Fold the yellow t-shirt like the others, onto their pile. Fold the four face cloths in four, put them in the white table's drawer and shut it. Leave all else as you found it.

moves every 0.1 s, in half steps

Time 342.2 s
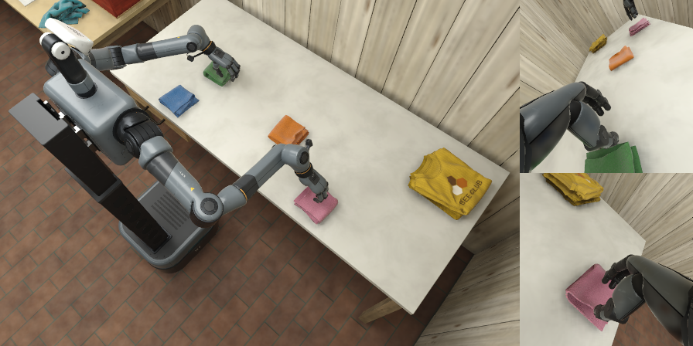C564 R538836396488599509580515441044t516517623i526576625m506577625r485577621e449773352 L450838536511599495408512538043t517483623i526423625m506423625r485423621e336799532

R539516453503518503500
R537520457503512503500
R535524461503508503500
R531528465503508503500
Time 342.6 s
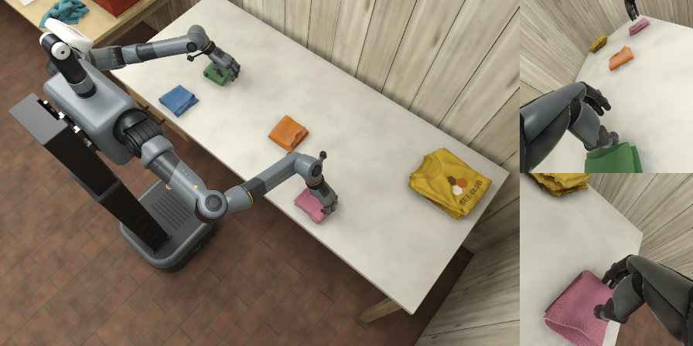C564 R546841387486598512573519435044t516517623i526576625m506577625r485577621e452775356 L450838536511599495408512538043t517483623i526423625m506423625r485423621e336799532

R526528469503508503500
R522524473503506503500
R514514485
hold
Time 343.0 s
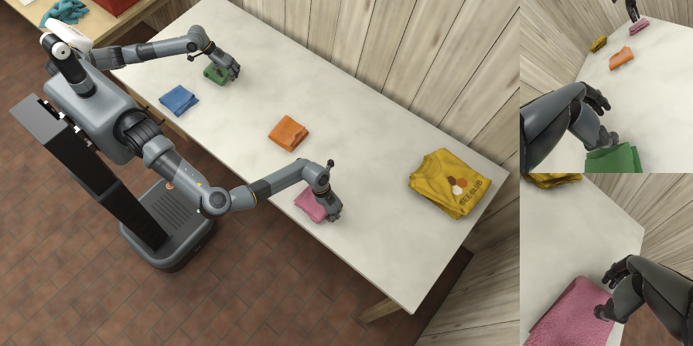C564 R550845383484598515571522433044t516517623i526576625m506577625r485577621e455777360 L450838536511599495408512538043t517483623i526423625m506423625r485423621e336799532

hold
hold
hold
R504508499
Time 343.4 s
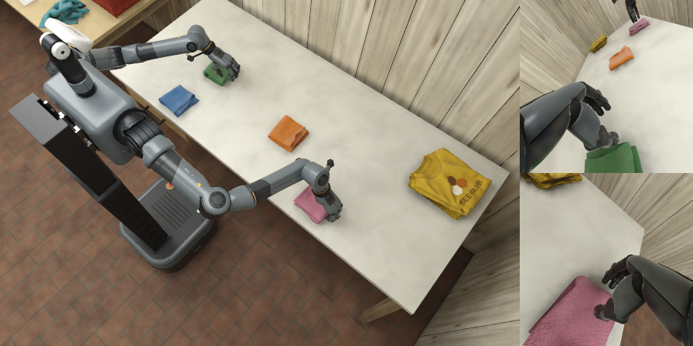C564 R550845383485598514571521433044t516517623i526576625m506577625r485577621e455777360 L450838536511599495408512538043t517483623i526423625m506423625r485423621e336799532

R507516499
R507522502
R505526503
R501526502
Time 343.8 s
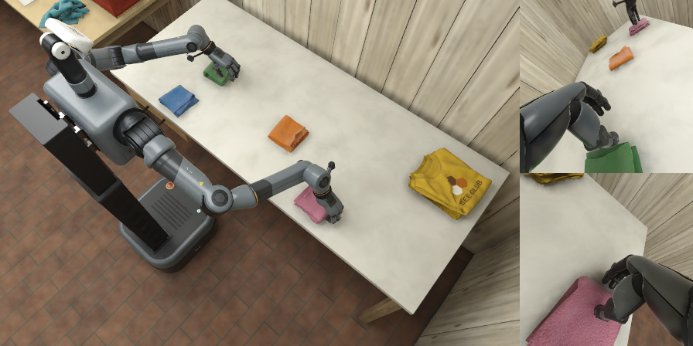C564 R551850383484598514571521433044t516517623i526576625m506577625r485577621e456780363 L450838536511599495408512538043t517483623i526423625m506423625r485423621e336799532

R500520500
R500510500
R500504500e500494497
hold
